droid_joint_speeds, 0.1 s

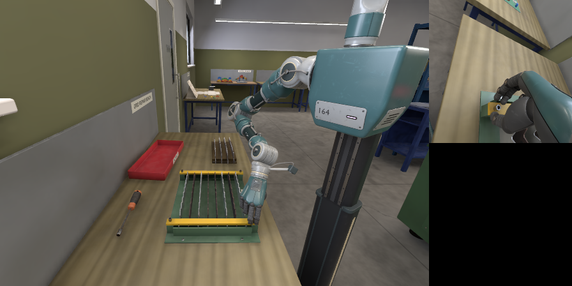R joints 5 57 -66 133 -1 -54 47, 270 -81 60, -1 -2 -100, 82 58 -2, 21, tips 15 29 124, 23 65 125, 6 65 125, -10 40 66, -22 39 59. Torso joints 878. Base. Camera 669 304 553, -47 -80 -38, -86 50 2

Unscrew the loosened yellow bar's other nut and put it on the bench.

[-0.57, -0.75, 0.32, -0.01, -0.92, -1.25, 1.03, 0.78, 0.000, 0.000, 0.000, 0.000, 0.000, 0.000, 0.000, 0.000, 0.000, 0.000, 0.000, 0.000, 0.000, 0.000, 0.000, 0.001, 0.000, 0.000, 0.00]
